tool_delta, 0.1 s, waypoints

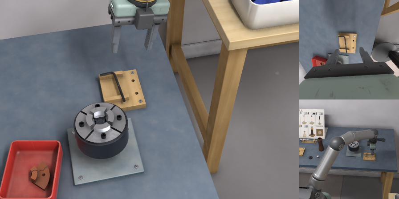R -34 640 685, -17 98 -6, 93 18 31, 66. Camera 768, 1 77 64, 100 -1 0

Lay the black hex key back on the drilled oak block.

R499505460482500500500
